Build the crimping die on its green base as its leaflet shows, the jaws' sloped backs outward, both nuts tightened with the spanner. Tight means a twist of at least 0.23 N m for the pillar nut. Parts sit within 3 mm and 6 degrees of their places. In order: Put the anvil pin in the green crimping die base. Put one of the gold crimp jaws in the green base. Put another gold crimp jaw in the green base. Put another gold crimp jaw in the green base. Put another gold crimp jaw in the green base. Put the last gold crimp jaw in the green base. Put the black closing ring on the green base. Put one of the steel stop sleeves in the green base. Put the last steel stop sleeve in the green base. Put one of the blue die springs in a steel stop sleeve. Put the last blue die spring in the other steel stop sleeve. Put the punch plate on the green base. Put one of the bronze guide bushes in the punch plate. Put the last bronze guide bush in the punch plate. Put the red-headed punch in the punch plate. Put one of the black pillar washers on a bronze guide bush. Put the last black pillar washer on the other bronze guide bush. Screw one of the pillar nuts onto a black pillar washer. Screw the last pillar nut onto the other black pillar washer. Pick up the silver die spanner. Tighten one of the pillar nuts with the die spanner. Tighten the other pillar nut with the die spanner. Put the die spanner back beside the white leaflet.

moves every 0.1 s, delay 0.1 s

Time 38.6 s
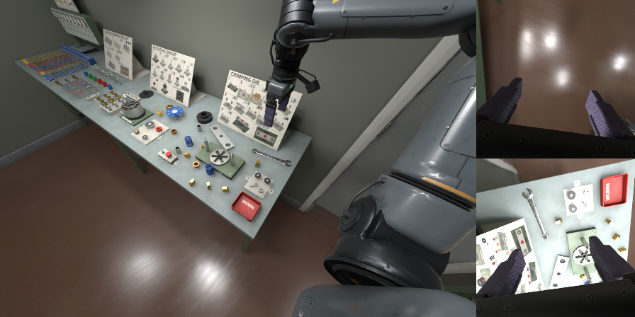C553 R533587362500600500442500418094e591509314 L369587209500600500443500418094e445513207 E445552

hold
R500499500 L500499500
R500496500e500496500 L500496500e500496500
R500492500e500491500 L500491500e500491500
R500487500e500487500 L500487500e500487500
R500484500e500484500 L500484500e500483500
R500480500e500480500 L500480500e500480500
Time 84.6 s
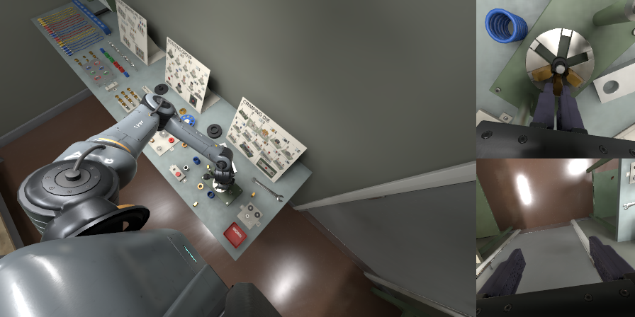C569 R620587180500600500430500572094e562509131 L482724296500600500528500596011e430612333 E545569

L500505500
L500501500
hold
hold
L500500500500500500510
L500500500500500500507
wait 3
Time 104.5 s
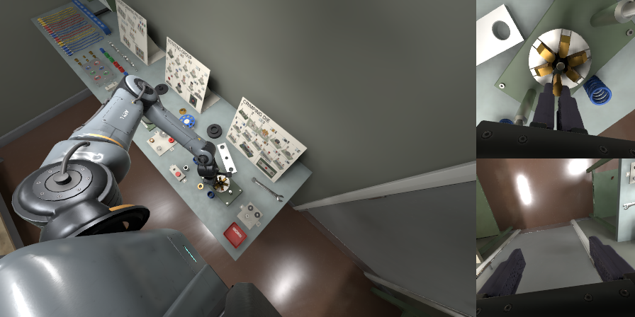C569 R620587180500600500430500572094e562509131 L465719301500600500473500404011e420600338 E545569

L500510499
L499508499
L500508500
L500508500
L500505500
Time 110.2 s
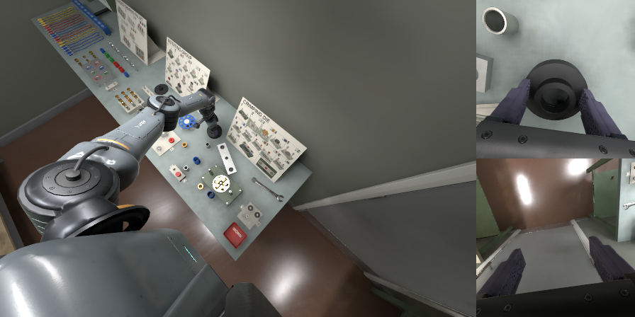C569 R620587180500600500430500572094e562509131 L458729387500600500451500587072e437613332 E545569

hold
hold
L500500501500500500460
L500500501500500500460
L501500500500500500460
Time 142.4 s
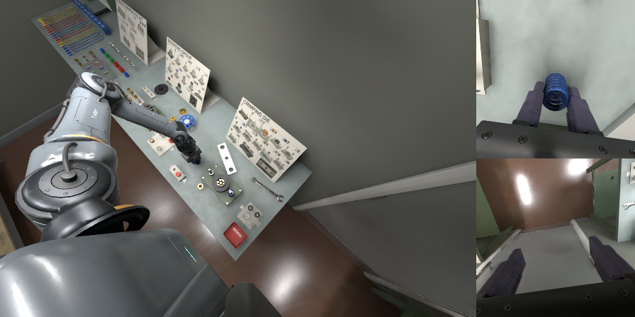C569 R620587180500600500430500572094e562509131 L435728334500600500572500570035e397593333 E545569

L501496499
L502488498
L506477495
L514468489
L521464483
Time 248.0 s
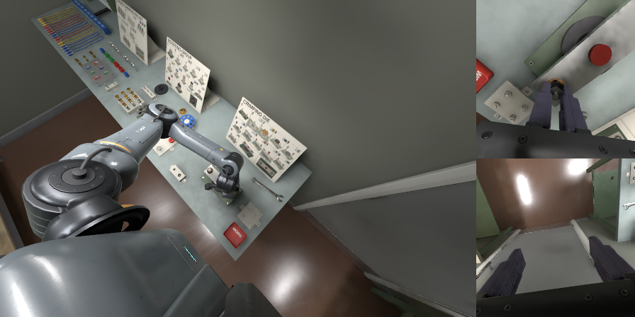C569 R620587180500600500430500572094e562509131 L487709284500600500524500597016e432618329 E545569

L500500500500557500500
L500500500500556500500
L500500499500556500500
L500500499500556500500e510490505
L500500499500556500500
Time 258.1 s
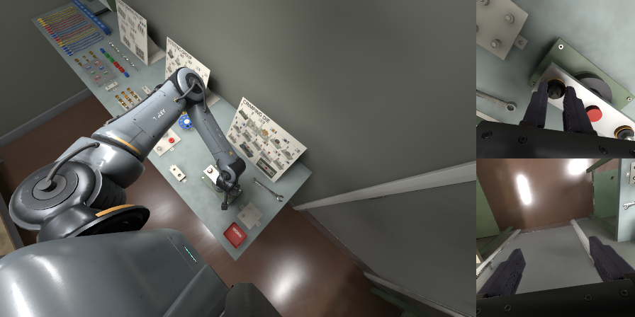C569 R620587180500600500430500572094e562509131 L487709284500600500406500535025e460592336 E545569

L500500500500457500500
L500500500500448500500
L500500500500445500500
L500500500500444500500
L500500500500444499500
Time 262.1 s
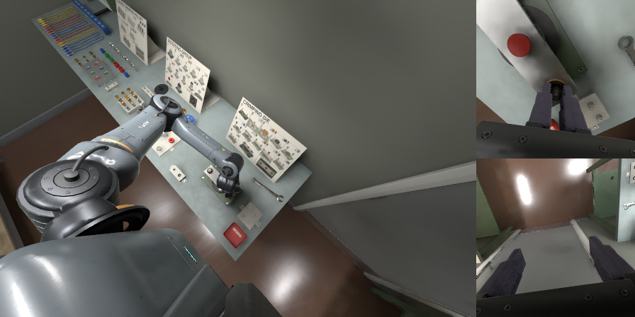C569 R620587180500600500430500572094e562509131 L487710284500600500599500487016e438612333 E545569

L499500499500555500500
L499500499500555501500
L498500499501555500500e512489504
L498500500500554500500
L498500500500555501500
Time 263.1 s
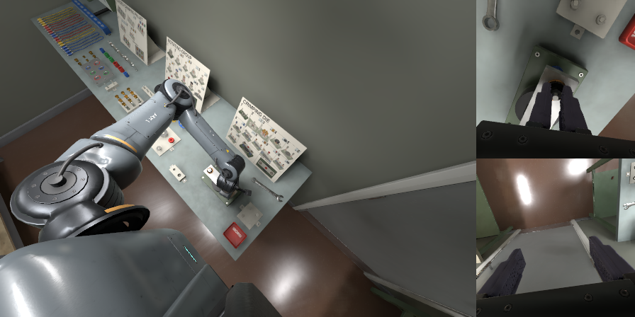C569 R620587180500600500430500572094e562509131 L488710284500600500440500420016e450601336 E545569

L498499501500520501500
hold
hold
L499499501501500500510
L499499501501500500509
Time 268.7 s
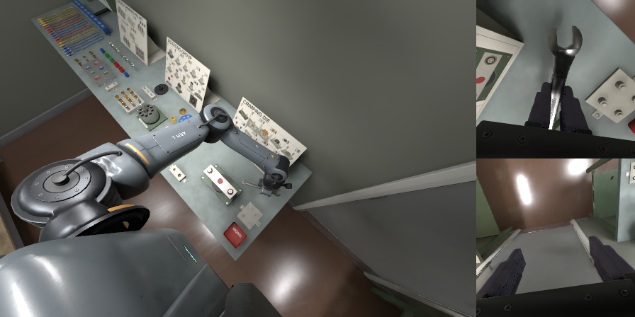C569 R620587180500600500430500572094e562509131 L531715288501600500472501404018e478609319 E545569

L463470499499470500500
L457480499500466501500e465498518
L454491498500463501500e464501514
L455497499500463500500
L453500499499463501500
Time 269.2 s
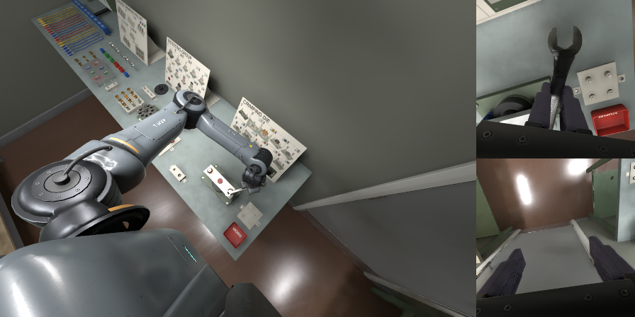C569 R620587180500600500430500572094e562509131 L509703288501600500534500406018e459607331 E545569

L454500499499462501500
L455499499500462500500
L454499499500462500500
L454500499500462500500
L454500499500463500500
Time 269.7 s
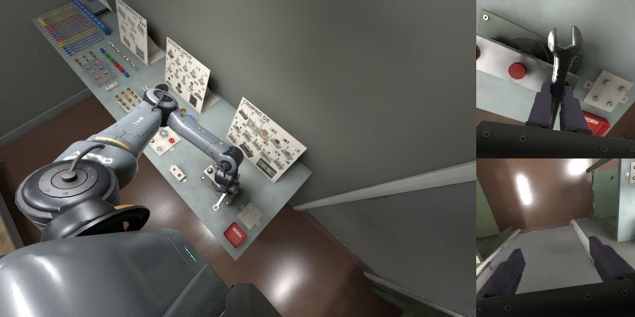C569 R620587180500600500430500572094e562509131 L484702288500600500588500452018e435609335 E545569

L454502499500463500500
L458506499500466501500
L473514500500478501500e473497497
L489519502500492500500e488500498
L496514505500498500500
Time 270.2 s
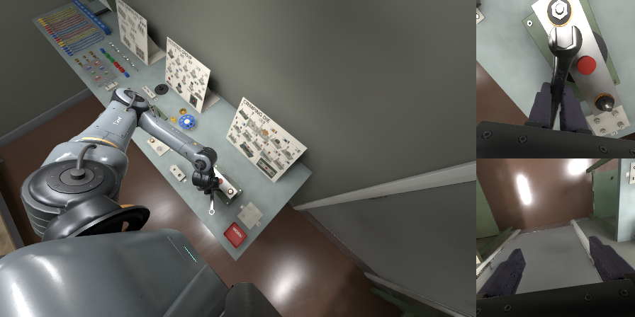C569 R620587180500600500430500572094e562509131 L464707288500600500600500506018e412607333 E545569

L498506506
L499501505
hold
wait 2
L499500501
L499500502
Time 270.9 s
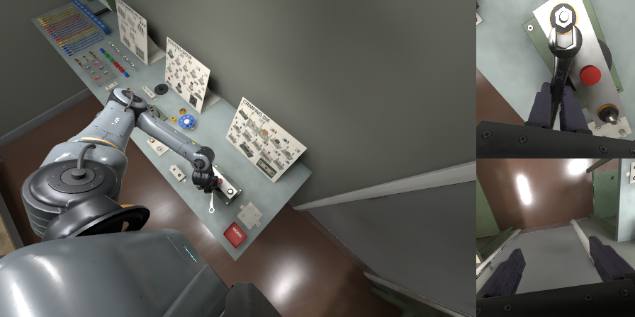C569 R620587180500600500430500572094e562509131 L463709290500600500600500506018e410606333 E545569

L499500504
L499500505
L498500506
L497500507
L497500508
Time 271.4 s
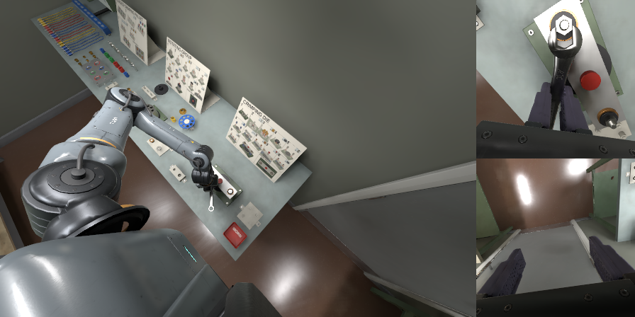C569 R620587180500600500430500572094e562509131 L462709292500600500600500506018e409605333 E545569

L497500508
L498500506
hold
hold
hold
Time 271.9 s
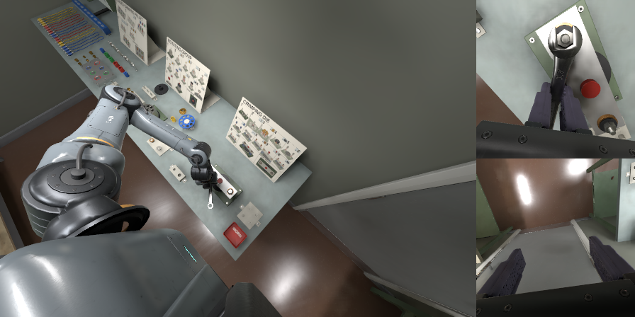C569 R620587180500600500430500572094e562509131 L461710295500600500600500506018e407604333 E545569

L495500500500507500500
L491500500500514500500
L489500501500517500500
L488500501500518500500
L488500502500518500500
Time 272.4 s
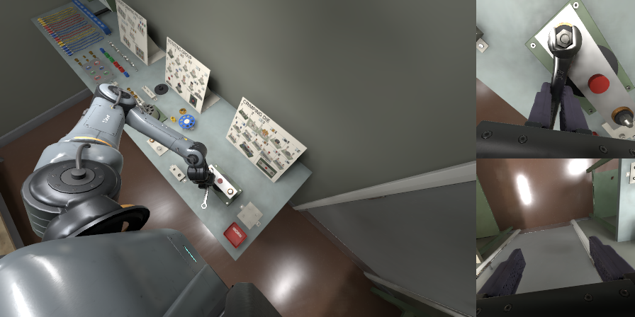C569 R620587180500600500430500572094e562509131 L458710295501600500599499485018e404602333 E545569

L488500503500518501500
L488499504500518501500
L488499505500519501500
L489500506500519500500
L489500506501518500500
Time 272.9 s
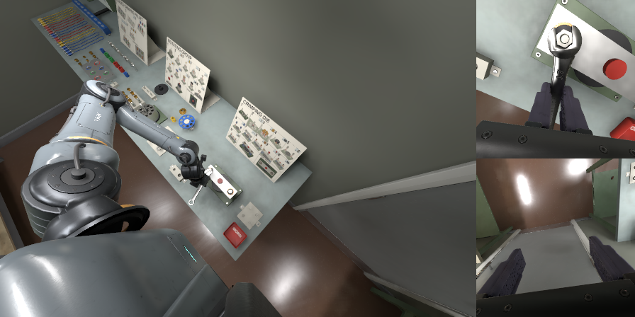C569 R620587180500600500430500572094e562509131 L451710296500600499587499451018e398598332 E545569

L490499507501518501500
L490499508500518501500
L491499509500519500500
L491500509501519500500
L492500510501518500500
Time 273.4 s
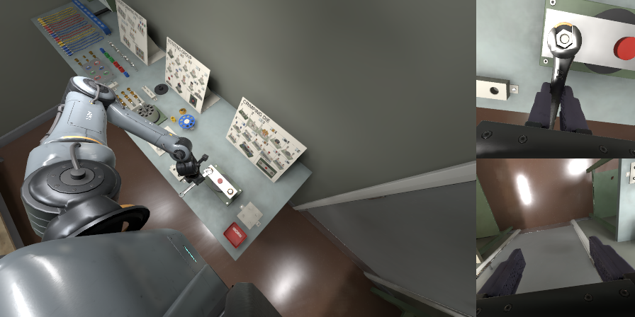C569 R620587180500600500430500572094e562509131 L446710300500600499564499424018e393594331 E545569

L493499510500518500500
L494499511500519500500
L494499511501518500500
L496499510501516500500e498493501
L496499510501515500500
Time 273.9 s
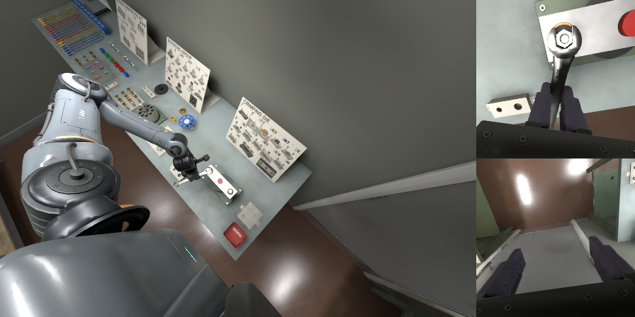C569 R620587180500600500430500572094e562509131 L443710305500600499535499406018e390591330 E545569

L497499509500514500500
L498499509500513500500
L498499509501513500500
L499499509501513500500
L499499509500513500500
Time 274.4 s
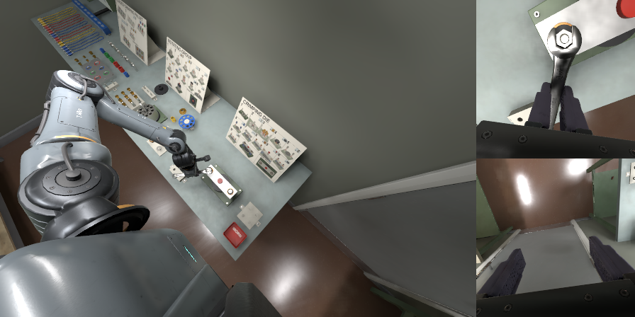C569 R620587180500600500430500572094e562509131 L442710310500600500511500401018e389589330 E545569

L499499508500512500500
L500499505
hold
hold
L500499505501506500500
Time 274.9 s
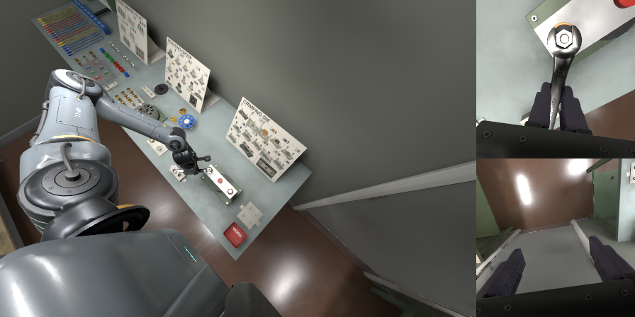C569 R620587180500600500430500572094e562509131 L441710312500600499499499400018e389588330 E545569

L500499508501511500500
L501499509500513500500
L501499509500514500500
L502499509500514499500
L502499509500513499500
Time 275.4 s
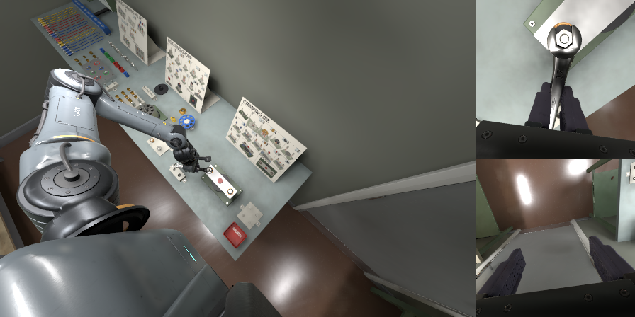C569 R620587180500600500430500572094e562509131 L442710316500600499479499402018e389588330 E545569

L502499509501513500500
L503499508501512500500
L502499506501508500500
hold
hold
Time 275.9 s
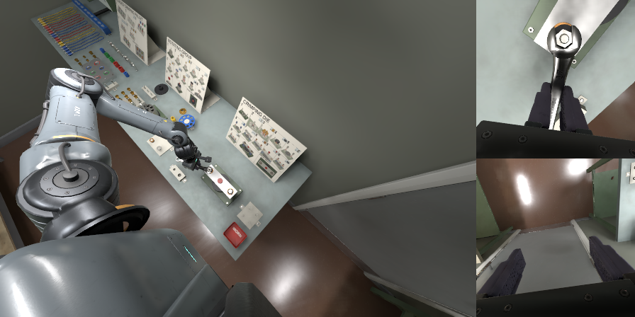C569 R620587180500600500430500572094e562509131 L442710319500600500463499407018e390587331 E545569

L500499500500498500500
L499499498500496499500
L493499499501496499500
L488496500
L489487499500497500500
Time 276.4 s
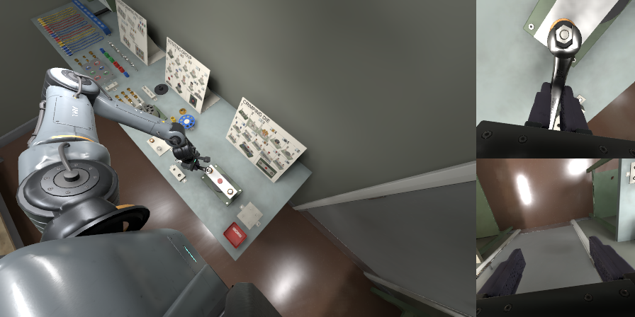C569 R620587180500600500430500572094e562509131 L440710318500600500467500406018e388587330 E545569

L496479495500493500500
L514482483500481500500
L531490471500468501500
L539496464499462501500e536523517
L540499464500460500500e542526517
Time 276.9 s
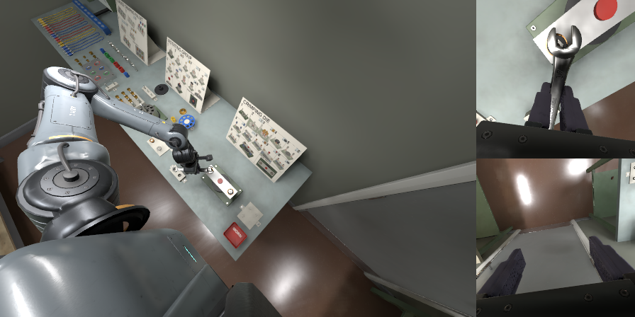C569 R620587180500600500430500572094e562509131 L447702309500600500503500400018e388586330 E545569

L539499465500459500500e546528514
L539500464500460500500
L539500464500460500500
L539500465500459500500
L539500465500459500500
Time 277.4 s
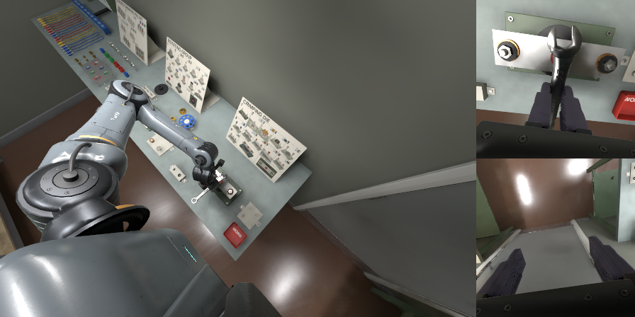C569 R620587180500600500430500572094e562509131 L468702289500600500571500430018e414602336 E545569

L539499464500460500500e564523493
L540499464500460500500e574509493
L540500465500459500500e579498490
L539501465500459500500e578492485
L536504467500462500500e566494479
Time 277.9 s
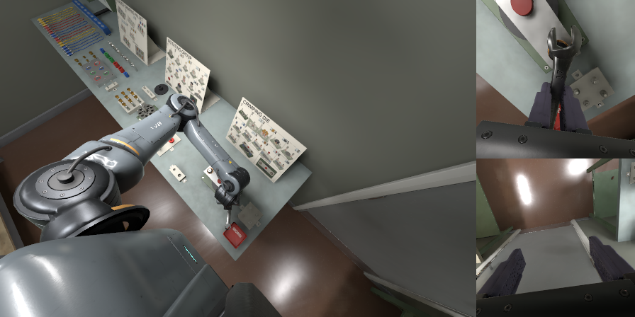C569 R620587180500600500430500572094e562509131 L490702269500600500600500499018e451611331 E545569

L524513478499474500500e535504482
L509520491499487500500
L499516501
L497506505
L497501505
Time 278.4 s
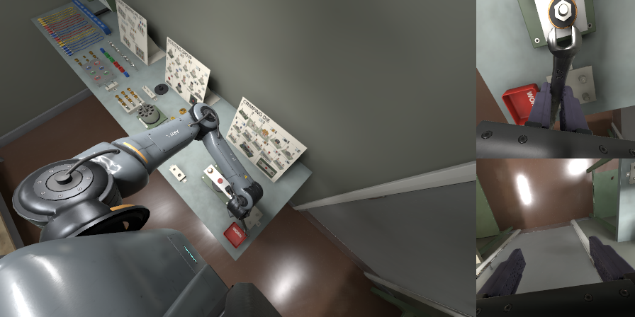C569 R620587180500600500430500572094e562509131 L498709262500600500595500532018e468613324 E545569

hold
hold
hold
L499500501
L498500503
L498500504
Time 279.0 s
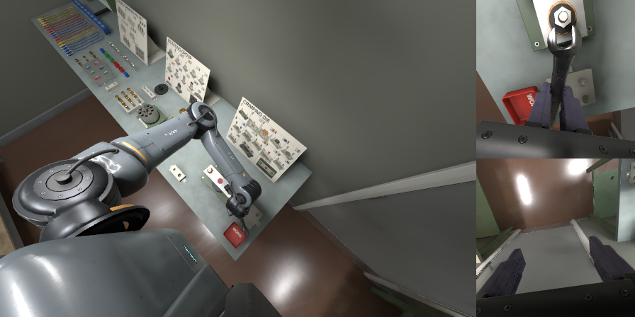C569 R620587180500600500430500572094e562509131 L497709263500600500595500532018e466612325 E545569

L498500504
L496500506
L495500507
L495501507
L495501507
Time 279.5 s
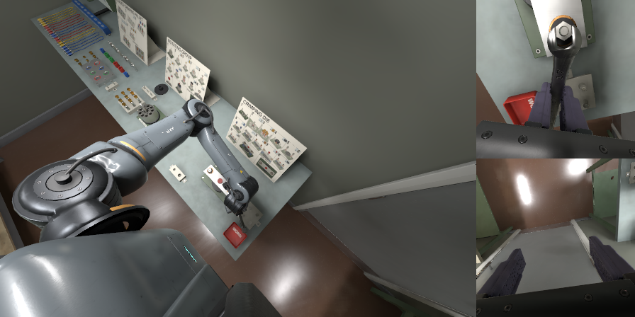C569 R620587180500600500430500572094e562509131 L495710266500600500595500532018e463612327 E545569

hold
hold
hold
L496499499500507500500
L491499498500514500500
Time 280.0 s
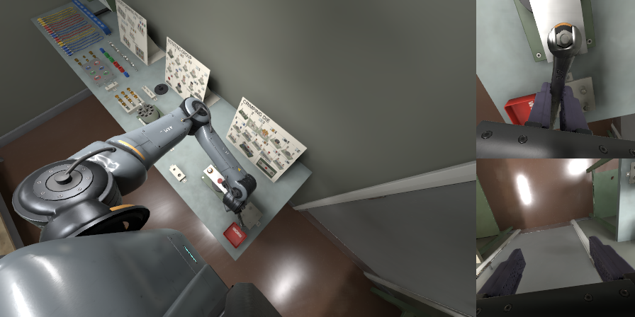C569 R620587180500600500430500572094e562509131 L494710267500600500595500530018e461611328 E545569

L489500498500517500500
L489500498501518501500
L488500499501518501500e503495502
L488499500500519500500e501493503
L488499501500519500500
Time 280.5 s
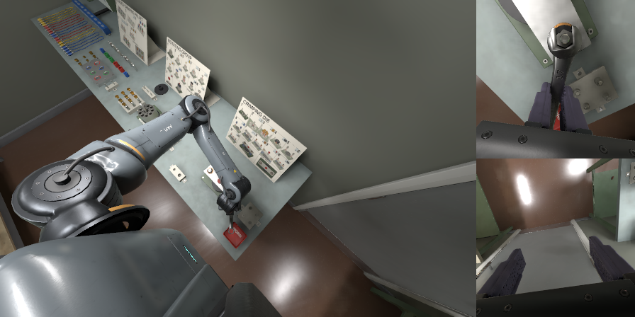C569 R620587180500600500430500572094e562509131 L488710266500600500600500497018e461610329 E545569

L489499502500518500500
L489499503501518500500
L489499503501518500500
L489499504501519500500
L489499505501519500500
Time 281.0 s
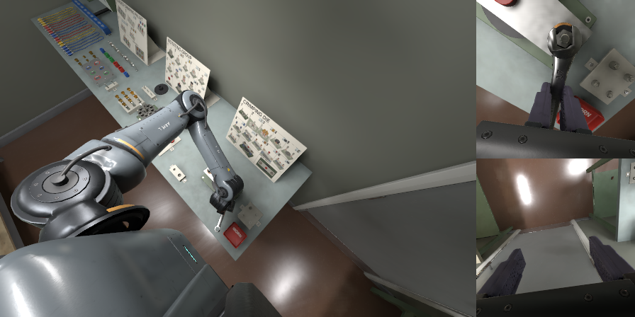C569 R620587180500600500430500572094e562509131 L481710267500600499593500462018e459607331 E545569

L490499506501519500500
L490499507501519500500e486499504
L490499507501519500500e484500505
L491499508501518500500e484500504
L492499509501519500500e482501504
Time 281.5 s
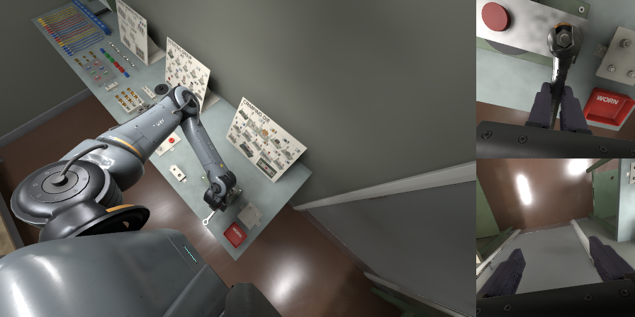C569 R620587180500600500430500572094e562509131 L476710270500600499573499432018e453605334 E545569

L492499509501519500500
L494499509501517500500
L495499508501515500500e489497503
L496499508501514500500e484501502
L496499508501513500500e488499502
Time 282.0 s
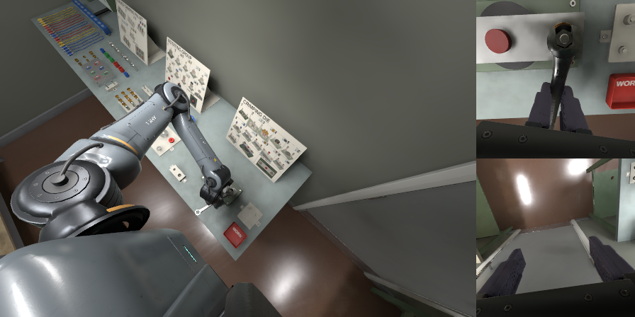C569 R620587180500600500430500572094e562509131 L472710274500600499549499413018e445604336 E545569

L497499508501513500500
L497499508501513500500
L497499508501513500500e491498502
L498499508501512500500e486502500
L499499505
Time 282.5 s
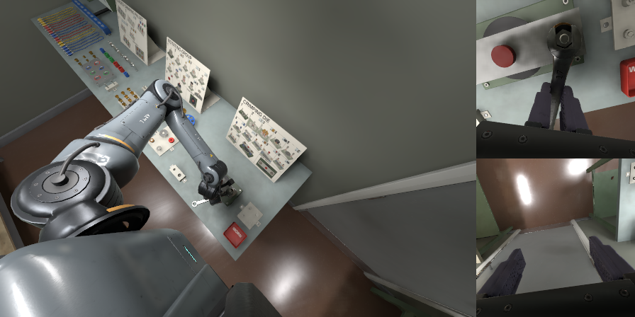C569 R620587180500600500430500572094e562509131 L470710278500600499528499404018e439603337 E545569

hold
hold
L501499500501499500500
L500499498501496500500
L496498495
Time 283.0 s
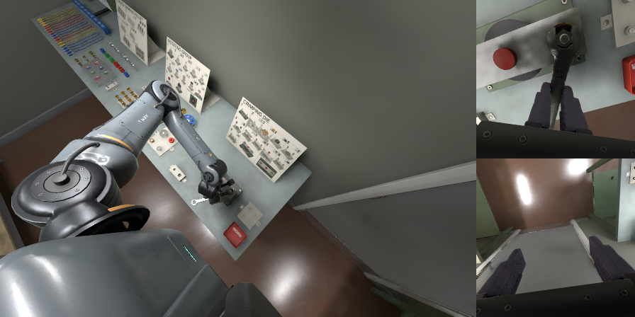C569 R620587180500600500430500572094e562509131 L470710278500600500526500403018e437604337 E545569

L491496492
L491488493
L499481495499503500500
L521483502499509500500
L542490507500514500500
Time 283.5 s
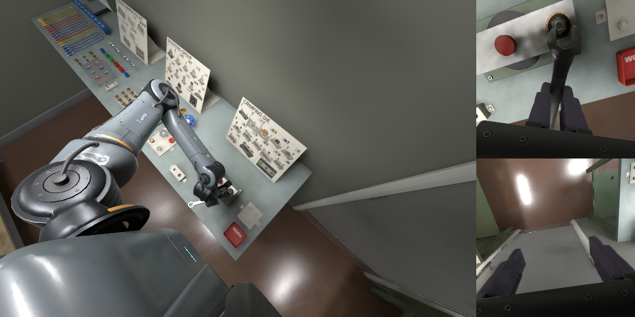C569 R620587180500600500430500572094e562509131 L468704276500600500525500403018e437603337 E545569

L552495509500517500500
L553499509500518500500
L553500509500518500500
L553500509500518500500e540491490
L553501510501518500500
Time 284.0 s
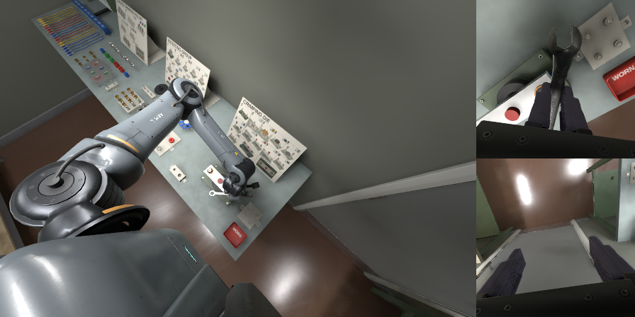C569 R620587180500600500430500572094e562509131 L497703280500600499492499400018e457600335 E545569

L552504510500518500500
L549514508500517500500
L545524508500515499500
L541531507500514499500
L538535507500513499500
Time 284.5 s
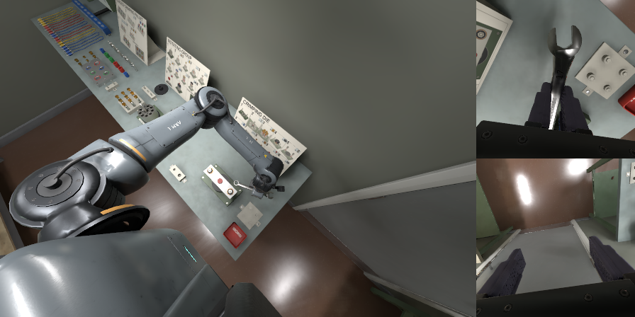C569 R620587180500600500430500572094e562509131 L524711284500600500461500408018e476599326 E545569

L537538507500513500500
L535538506501512500500
L528536505501510499500
L520532504500507499500
L510524503
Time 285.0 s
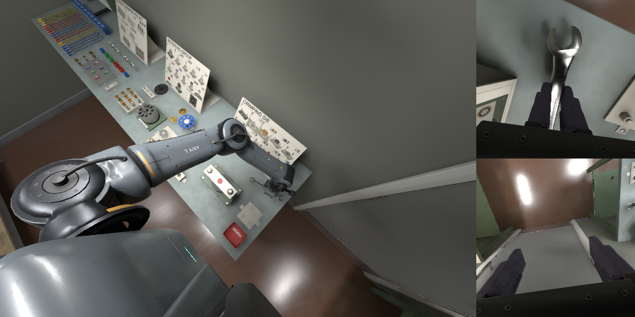C569 R620587180500600500430500572094e562509131 L542731287500600500441500419018e490609307 E545569

L503514501501501500500
L499506501
hold
hold
hold
L500500500500500500512
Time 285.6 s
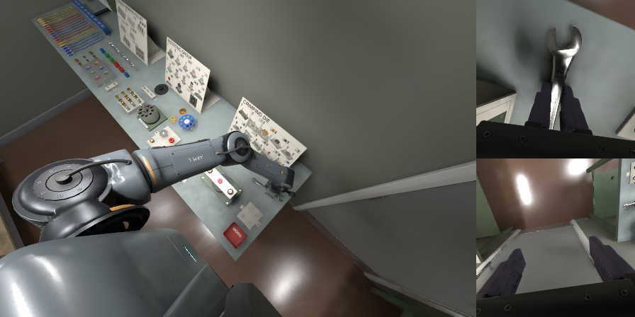C569 R620587180500600500430500572094e562509131 L544736288500600500440500420018e492614300 E545569

hold
hold
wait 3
L500499500
L500493500
L500484500500500500519
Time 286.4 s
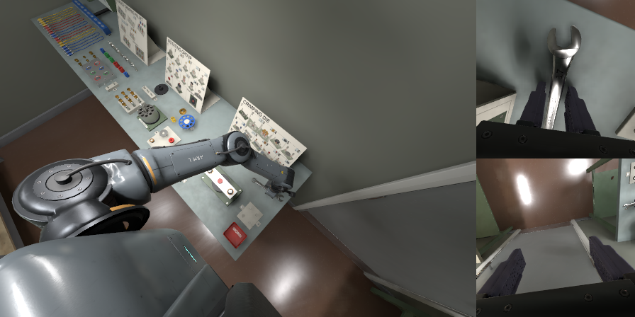C569 R620587180500600500430500572094e562509131 L544736288500600500440500420030e492614300 E545569

L500471501
L500462501500500500539
L500457501
L500455499499500500537
L500456499
